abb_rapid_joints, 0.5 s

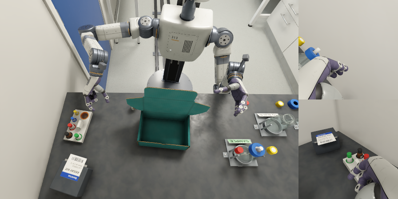R joints 76 74 -56 113 60 -71 96, 595 -349 925, 45 46 -77, 72 -69 0, 41, tips 15 9 124, 15 85 125, 6 44 74, -10 40 66, -21 39 60. L joints 29 17 4 142 18 -73 100, 525 207 1035, 71 -70 8, -70 -71 -7, 96, tips 15 12 123, 21 -106 124, 4 -106 125, -13 -107 122, -28 -104 102. Torso joints 466. Base. Camera 892 -65 1638, -46 -7 -89, -18 98 1
T_ROB_R: MoveAbsJ [76.0,73.7,-55.7,113.1,60.1,-70.8,96.2], vmax, fine, tool0;
T_ROB_R: g_MoveTo 40.5;
T_ROB_R: Set_thumb [15.2,8.5,124.2];
T_ROB_R: Set_index [14.7,84.6,125.0];
T_ROB_R: Set_middle [6.3,43.6,73.9];
T_ROB_R: Set_ring [-9.5,40.2,66.1];
T_ROB_R: Set_little [-21.4,39.3,59.5];
T_ROB_L: MoveAbsJ [28.6,17.1,3.9,142.2,18.1,-73.0,99.5], vmax, fine, tool0;
T_ROB_L: g_MoveTo 96.0;
T_ROB_L: Set_thumb [15.0,12.0,123.1];
T_ROB_L: Set_index [21.1,-105.6,124.2];
T_ROB_L: Set_middle [4.0,-106.2,125.3];
T_ROB_L: Set_ring [-12.6,-106.9,121.5];
T_ROB_L: Set_little [-28.2,-104.4,102.2];
Set_torso [465.7];
Set_base [0.0,0.0,0.0];

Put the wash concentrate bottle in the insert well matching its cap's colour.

T_ROB_R: MoveAbsJ [75.0,75.5,-54.0,129.1,64.0,-71.6,100.4], vmax, fine, tool0;
T_ROB_R: g_MoveTo 40.6;
T_ROB_R: Set_thumb [15.1,8.0,124.2];
T_ROB_R: Set_middle [6.2,43.7,73.8];
T_ROB_R: Set_ring [-9.5,40.3,65.8];
T_ROB_R: Set_little [-21.4,39.7,59.1];
T_ROB_L: MoveAbsJ [28.5,17.1,3.9,142.3,18.1,-72.9,99.5], vmax, fine, tool0;
